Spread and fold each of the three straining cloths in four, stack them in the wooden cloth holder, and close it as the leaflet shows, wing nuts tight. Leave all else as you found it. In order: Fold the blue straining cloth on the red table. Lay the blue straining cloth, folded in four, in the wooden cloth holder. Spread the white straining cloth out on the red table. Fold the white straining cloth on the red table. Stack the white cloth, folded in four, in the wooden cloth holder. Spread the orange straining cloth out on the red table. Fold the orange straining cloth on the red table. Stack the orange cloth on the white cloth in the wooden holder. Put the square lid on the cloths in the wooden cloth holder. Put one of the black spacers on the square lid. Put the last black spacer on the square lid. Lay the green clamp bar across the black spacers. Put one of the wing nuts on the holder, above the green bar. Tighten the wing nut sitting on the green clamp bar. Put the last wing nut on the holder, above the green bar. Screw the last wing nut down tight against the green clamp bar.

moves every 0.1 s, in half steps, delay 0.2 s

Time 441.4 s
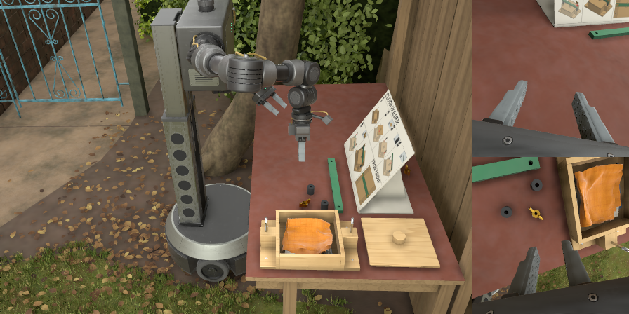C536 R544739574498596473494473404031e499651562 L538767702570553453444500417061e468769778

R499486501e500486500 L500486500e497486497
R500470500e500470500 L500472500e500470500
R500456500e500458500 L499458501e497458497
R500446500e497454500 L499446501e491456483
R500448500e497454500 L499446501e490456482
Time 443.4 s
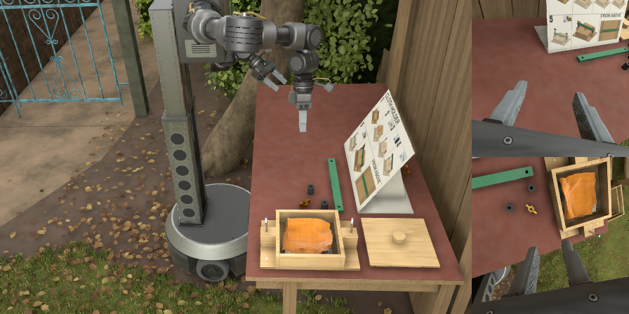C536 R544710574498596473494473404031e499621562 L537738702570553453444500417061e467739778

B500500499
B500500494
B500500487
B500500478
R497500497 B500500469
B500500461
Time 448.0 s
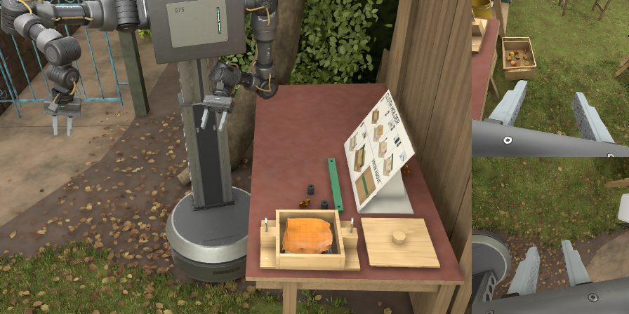C536 R343709581474596494406474481031e319621622 L465737622473553419405501532061e519740710

B557500499
B562500499
B566500499
B568500499
B569500499
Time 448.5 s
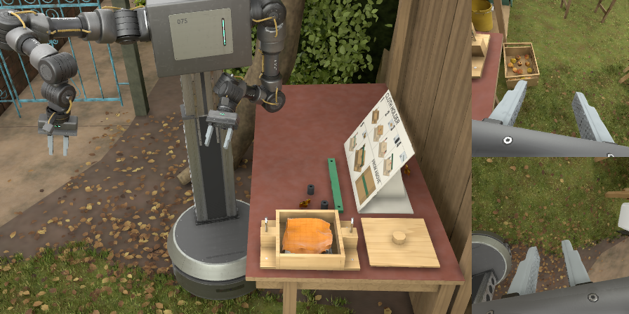C536 R348709552474596495406474481031e324621595 L470737592473553420405500532061e524740683

B567500499
B564500498
B558500499
B552500499
B544500499
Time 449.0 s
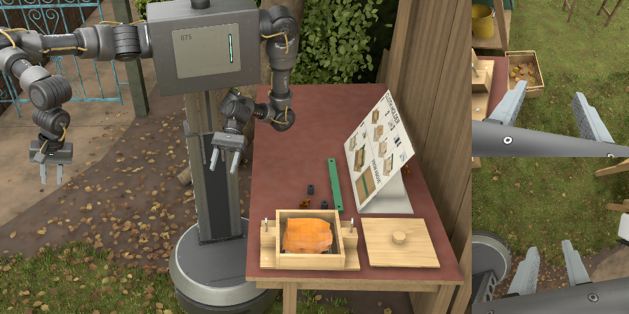C536 R354710516474596495405474481031e330621560 L476737556473553420405500532061e530740647

B536500499
B525500500
B514500500
hold
hold
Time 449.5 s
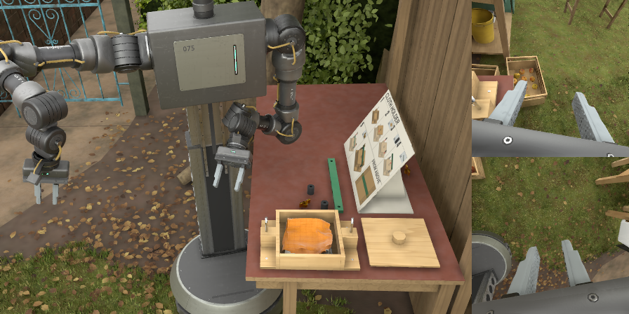C536 R358710497474596495405474481031e334621539 L480738536472554420405500533061e534740625

hold
hold
hold
hold
hold
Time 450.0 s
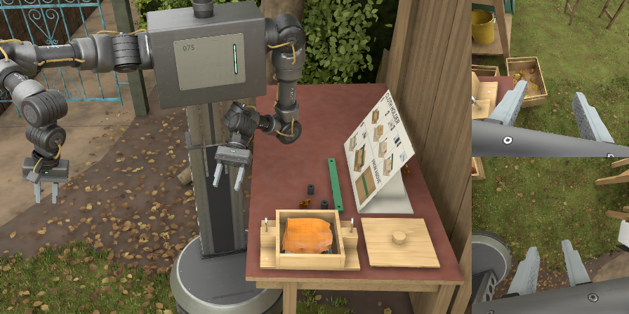C536 R357709498474596495405474481031e334621538 L480737537472553420405500533061e534740624

hold
hold
L499498499
L496490490496504499500
L490478482487508496500
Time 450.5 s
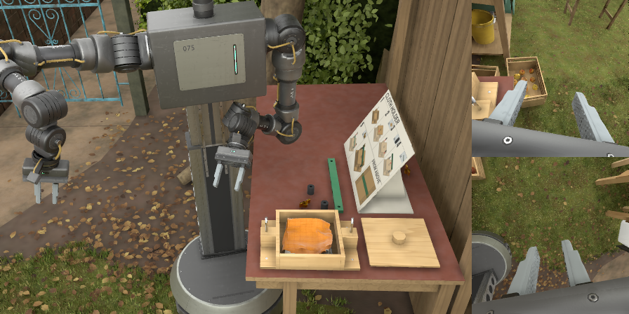C536 R357709498474596495405474481031e334621538 L480737537473553420405500533061e534740624

L482466475481512493500
L474452470474516492500
L465438467469520489500
L457428467463526487500
L445420470456532486500
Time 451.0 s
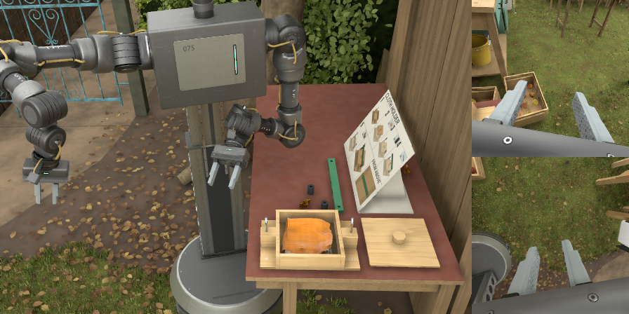C536 R357709498474596495405474481031e334621538 L475729531467542415409511541061e537740618

L439414478450536483500
L429414490447540480500e546482414
L421418508444544477500e547474410
L419430525444550475500e555464401
L419446542444554472500e561452392
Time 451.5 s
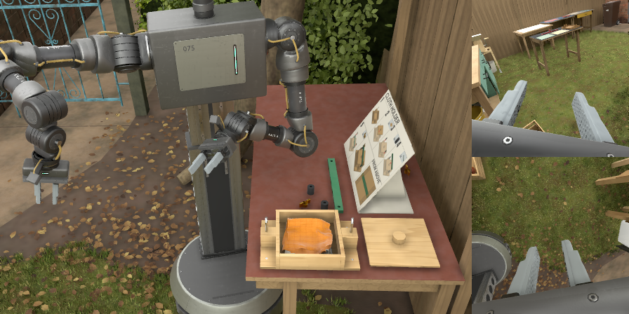C536 R358709498474596495405473481031e334621538 L459708526446513417429544554061e546737599

L425470556445558467500e562442391
L438498565447558463500e564430392
L455526570449560457500e562418394
L476554571455560452500e563408399
L504580565462560447500e561400406
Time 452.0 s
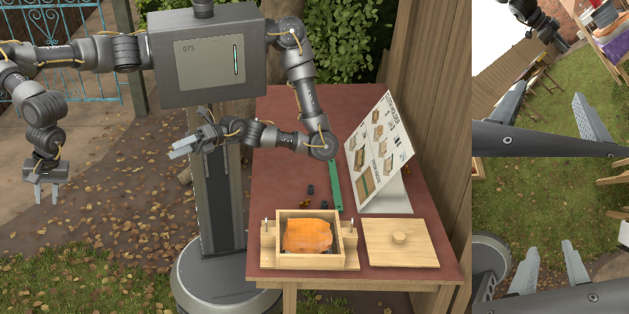C536 R358709498474596495405474481031e334621538 L440700538414501449474585546061e559725573

L534600551466556443500e560390414
L566612535470552439500e555384422
L595616516476546436500
L624614497481540433500
L647600482486534431500
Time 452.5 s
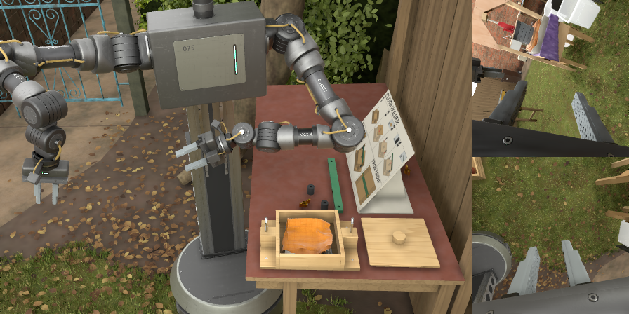C536 R357709498474596495405474481031e334621538 L447723552407536490535593514061e574701552

L665584469490526430500
L673564460493518432500
L679544454493512435500
L677524453496508438500
L671506456499504443500
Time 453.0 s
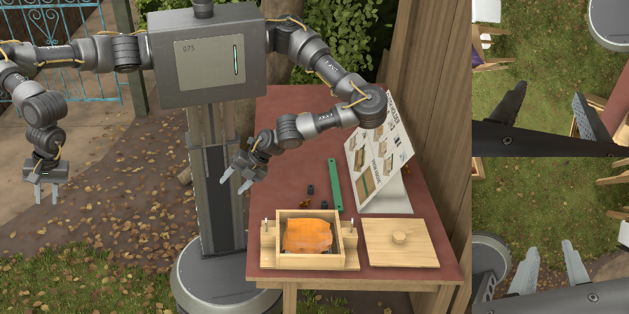C536 R357709498474596495405474481031e334621538 L487745545443582502581557492061e586672542

L656492461499500449500e516414498
L641482468499496455500e513422501
L621476474499494460500
L601476480499494469500
L577478485501496476500
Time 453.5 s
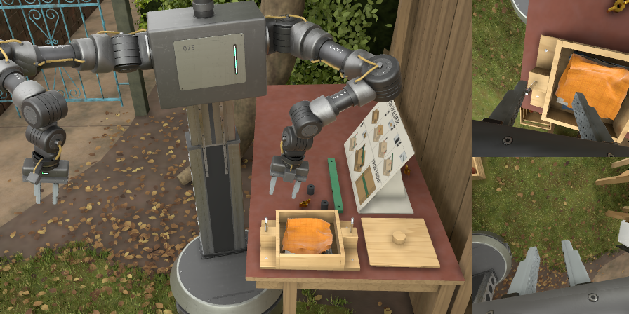C536 R358709498474596495405473481031e334621538 L527744535484599501598516490061e592649542

L555482492500496483500
L530490495500498489500
L511496497
hold
L500500500
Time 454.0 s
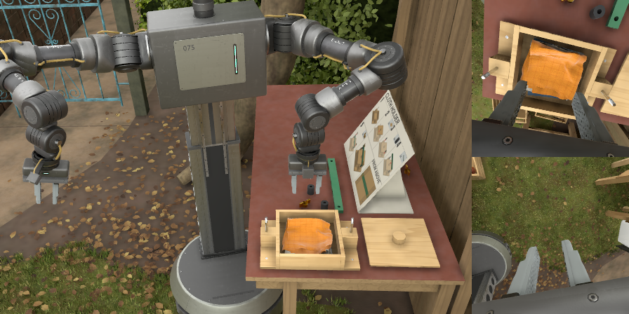C536 R358709498474596495405473481031e334621538 L542740532500600500600500493061e594641544

hold
hold
hold
L497534500500500500495
L496570499500500500492
L494586500
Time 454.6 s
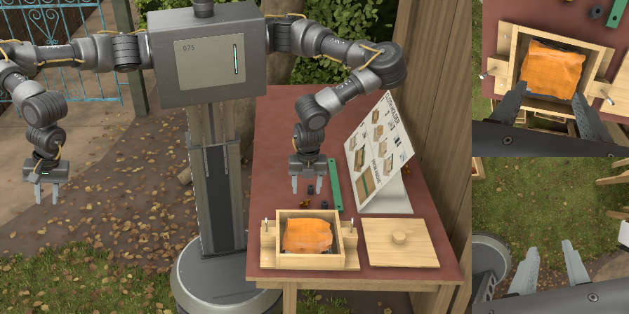C536 R358709498474596495405473481031e334621538 L542740532500600500600500493061e594641544

L496578499499500501492
L497570500e489550497
L497564500
L497556500
L496550502
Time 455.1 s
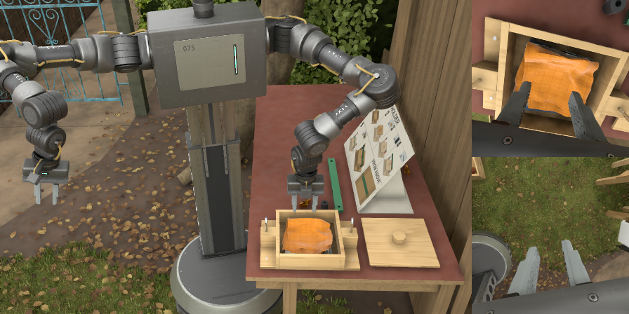C536 R358709498474596495405474481031e334621538 L541760531500600500600500493050e591655542

L500544506
L500540508
L503534514
L502530518
L502524518
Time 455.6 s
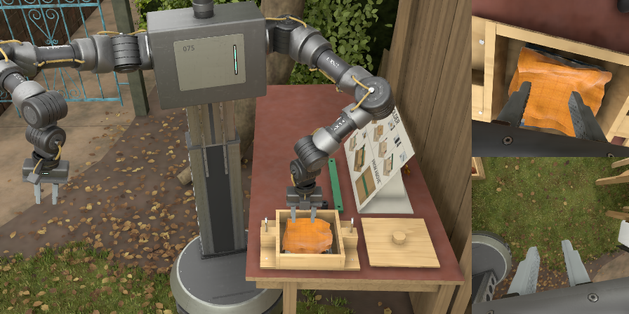C536 R358709498474596495405474481031e334621538 L541773533500600500600500493050e589665543

L500522517
L502518516
L500516517
L500514517
L502512516
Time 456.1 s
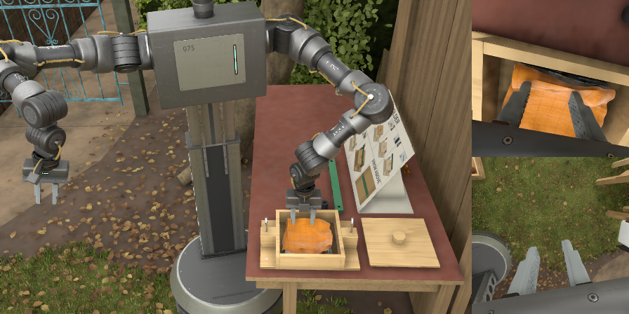C536 R357709498474596495405474481031e334621538 L541778537500600500600500493050e590671545

L500508514
L499506510
hold
L501500501
L501488501
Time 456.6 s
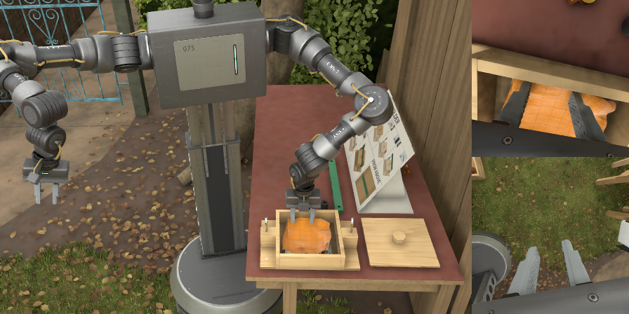C536 R358709498474596495405474481031e334621538 L541781540500600500600500493050e590673546

L501474501
L501460499e504464490
L503450500e505460491
L504446498
L508442497500500500503
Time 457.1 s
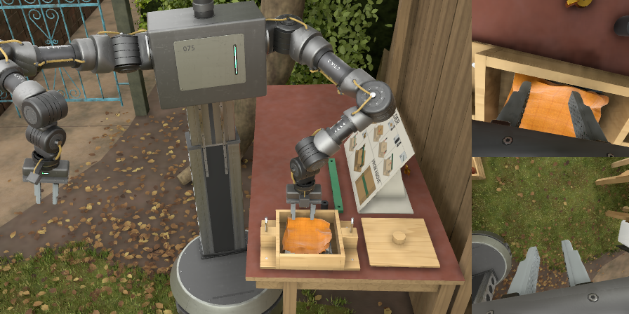C536 R358709498474596495405473481031e334621538 L542775540500600499600500493050e591670546

L515440495
L521434492501500499505
L527428489
L525428488
L517454494
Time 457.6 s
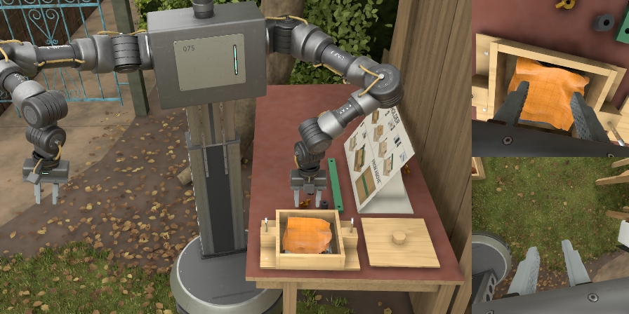C536 R358709498474596495405473481031e334621538 L545759539500600500600500493055e596658546

hold
hold
hold
hold
L520494497e516488512
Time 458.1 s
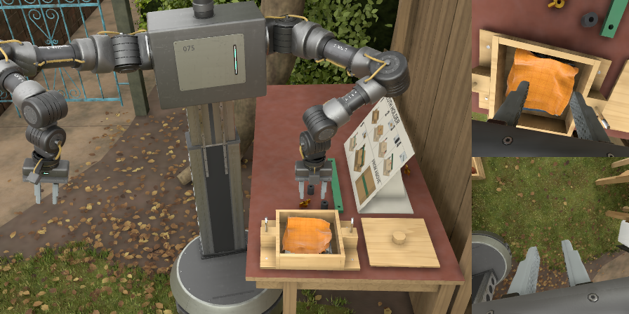C536 R358709498474596495405474481031e334621538 L548751538500600500600500493055e599650548

L541488495499500501503e532480530
L563484491
L579484492500500500504
L587486486
L586490485
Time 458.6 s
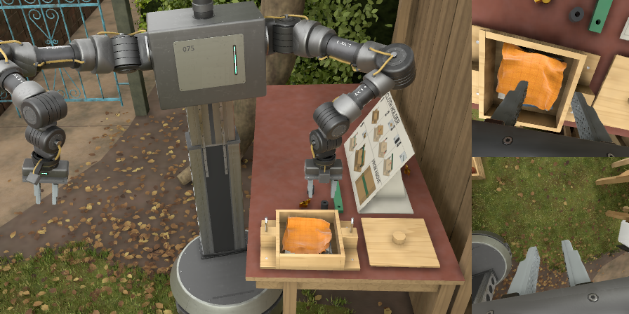C536 R357709498474596495405474481031e334621538 L558749536500600499600500493060e605647553

L586496482
L586500479
L587506475
L587508475e519512532
L587512475
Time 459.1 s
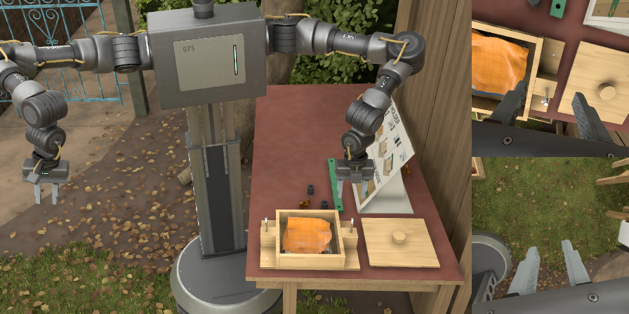C536 R357709498474596495405474481031e334621538 L580747532500600500600500493060e615644568

L584516475
L576518475
L569522477
L563536480
L559550482
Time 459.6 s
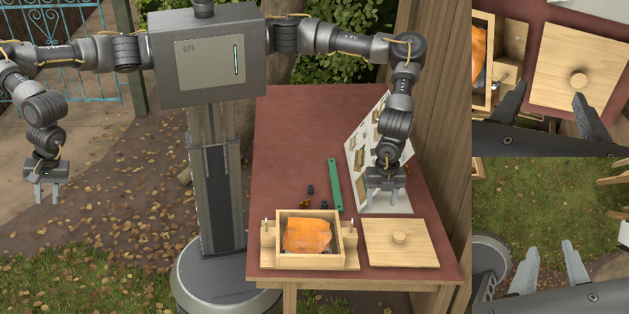C536 R358709498474596495405474481031e334621538 L601751525500600500600500493060e618647573

L555566486
L548574487
L537568491
L522548494
L510524496
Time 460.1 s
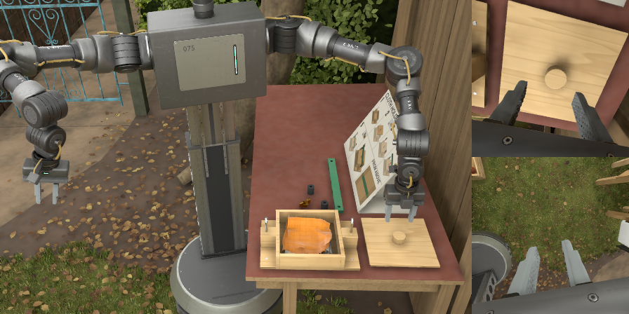C536 R358709498474596495405473481031e334621538 L616766521500600500600500493060e616656569

L503508500
hold
hold
hold
L499512499
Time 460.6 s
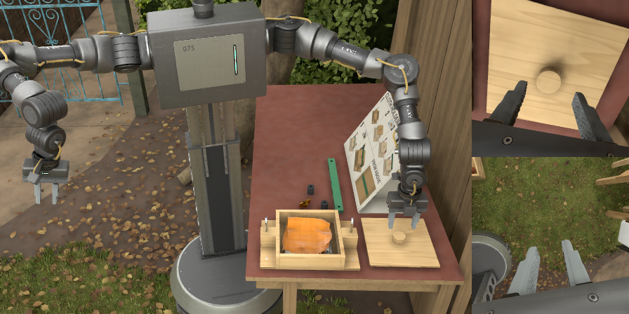C536 R357709498474596495405474481031e334621538 L618771520500600500600500493060e613660567

L497526500500500500497
L496540499
L497544497
L497542500
L499534501500500500496
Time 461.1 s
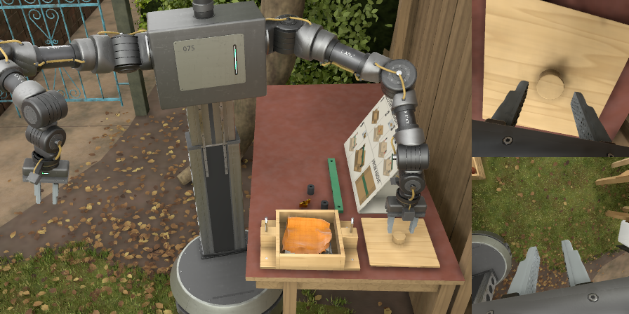C536 R358709498474596495405474481031e334621538 L617777520500600500600500493057e612664566

L501528501
L500524500
L500516500
L500510500
hold
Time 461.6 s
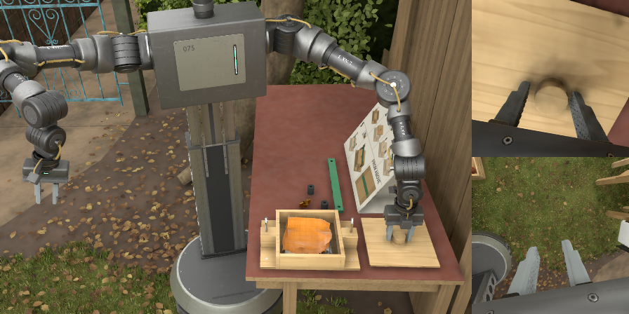C536 R358709498474596495405474481031e334621538 L617785520500600500600500493053e608671563

hold
L500500500500500500460
L500500500500500500460
L500500500500500500460
L500500500500500500460
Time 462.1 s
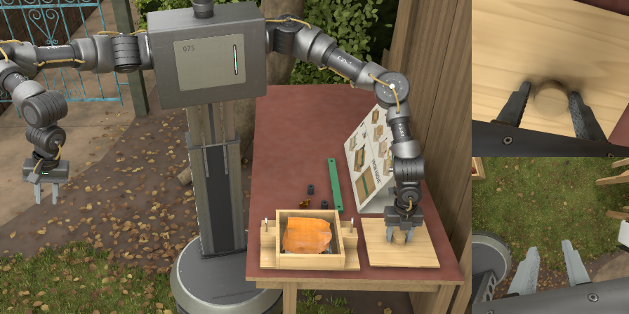C536 R358709498474596495405474481031e334621538 L617786520500600500600500493043e608672563

hold
hold
L500492500
L500482500
L500464500
L499452501e517458508
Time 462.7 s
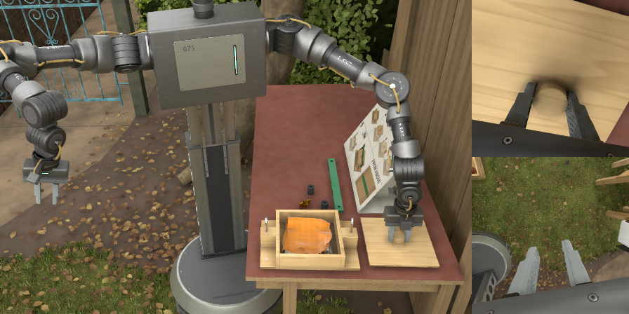C536 R358709498474596495405473481031e334621538 L617786520500600500600500493039e608671563

L499436501
L497428500
L499420501
L497414500
L492412500
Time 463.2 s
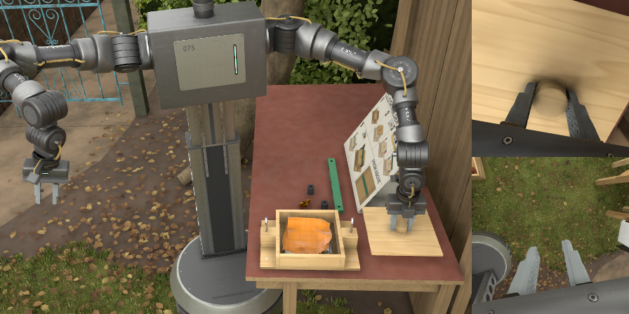C536 R358709498474596495405473481031e334621538 L617771520500600500600500493039e612661566

L483416500
L465432499
L443452499
L425474500
L414486501e491490483
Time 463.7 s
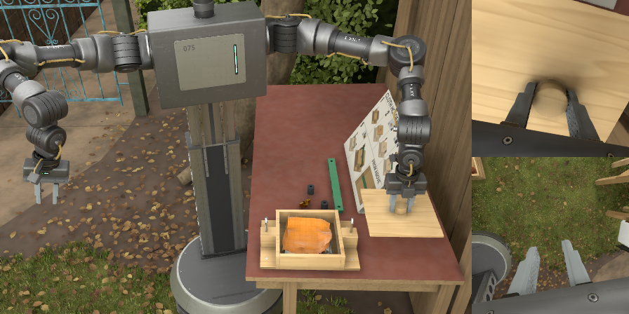C536 R358709498474596495405473481031e334621538 L612752520500600500600500493039e617649571

L405492501e485494472
L398494503e481498468
L397496504e476500464
L400498504
L400496501
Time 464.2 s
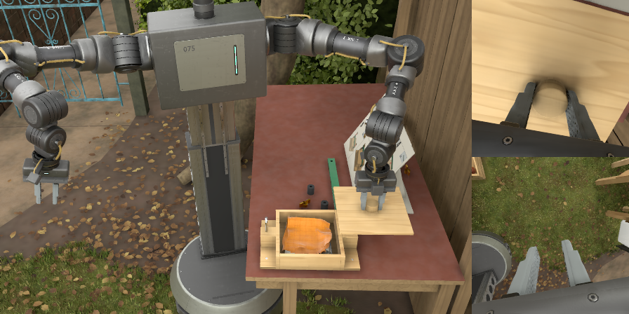C536 R358709498474596495405473481031e334621538 L588749521500600500600500493039e614646566

L400498504
L400498504
L405500504
L414500504
L424502505
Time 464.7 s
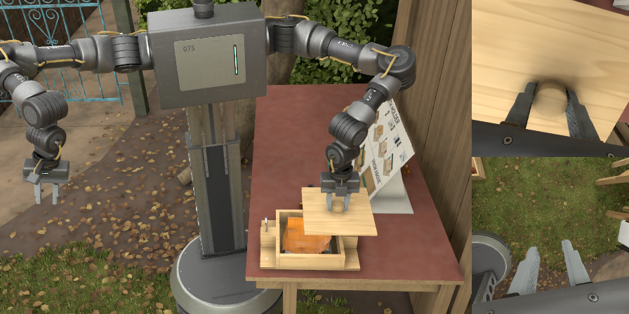C536 R358709497474596495405473481031e334621538 L563749521500600500600500493039e606649555

L435512504e458512463
L448522503e461518468
L466530501500498500500e473522479
L483532500e484526490
L496538502e491528497
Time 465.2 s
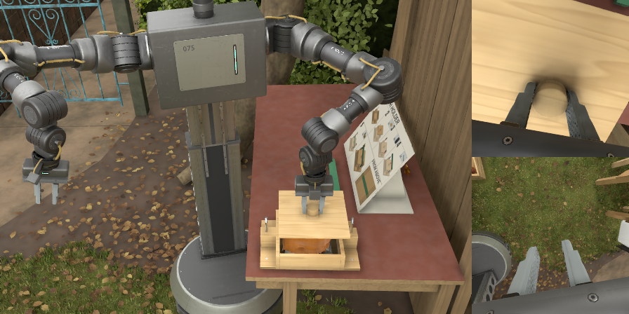C536 R358709498474596495405473481031e334621538 L545753522500600500600500493039e594652544

L500542503e493526499
L501536501
L500526500
L499512499
hold
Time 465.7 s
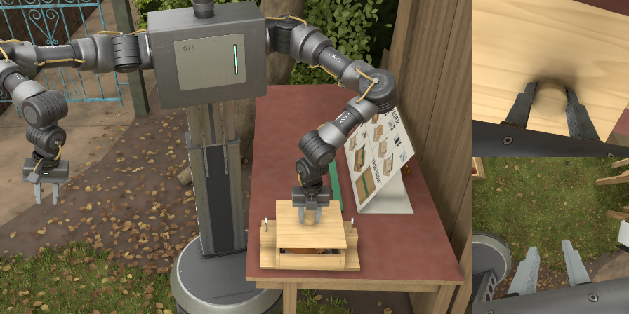C536 R358709498474596495405473481031e334621538 L544764522500600500600500494039e591659542

hold
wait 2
L499504501
L499512501
L500518503
L501518501
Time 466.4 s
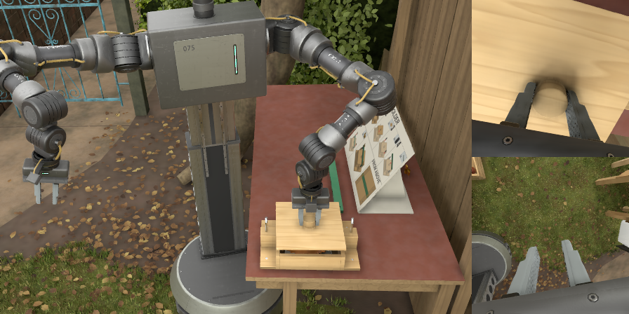C536 R358709498474596495405473481031e334621538 L544765522500600500600500494039e590661542

L500516500
L500514500
L500512500
L500508500
L500504500
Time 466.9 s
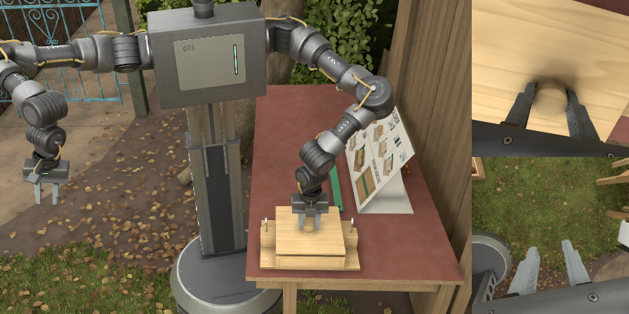C536 R358709498474596495405473481031e334621538 L544770522500600500600500494039e589665543

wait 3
L499498501
L499500501
hold
L501500501
hold
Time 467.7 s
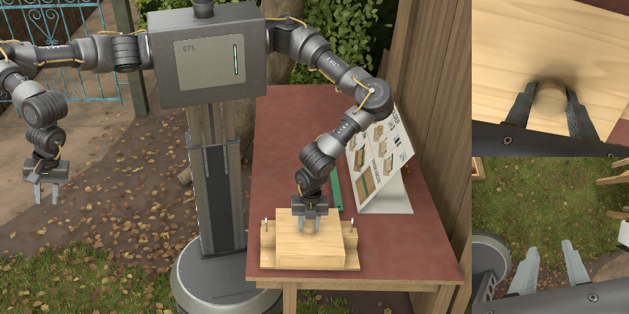C536 R358709498474596495405474481031e334621538 L544772522500600500600500494039e589666543

hold
L500502500500500500513
hold
hold
hold
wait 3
